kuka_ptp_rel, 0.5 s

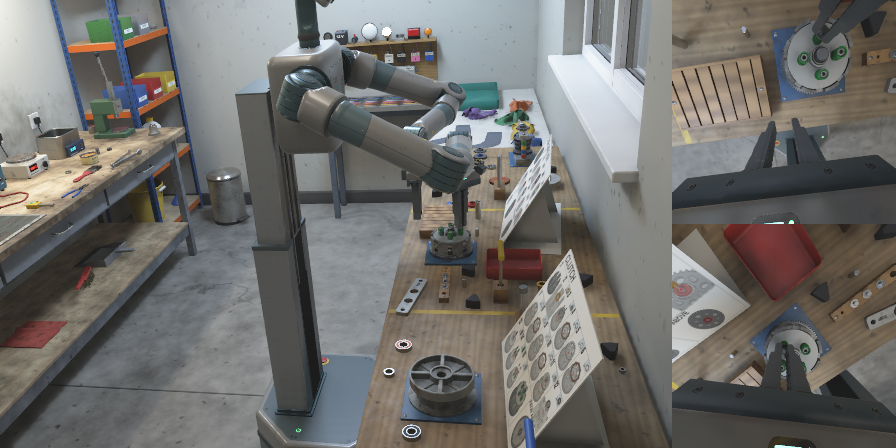R joints 66 17 -94 107 -116 86 139, 479 0 112, 0 0 -100, -74 -67 0, 9. L joints 66 27 -107 133 55 -86 111, 338 80 109, 0 -1 -100, 0 -100 1, 29. Torso joints 919. Base. Camera 544 -1889 953, -22 89 -40, 98 20 -10

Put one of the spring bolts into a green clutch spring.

R: PTP_REL {A1 -0.02, A2 0.05, A3 0.02, A4 0.07, A5 -0.01, A6 0.02, A7 0.16}
R: GRIP(18.8)
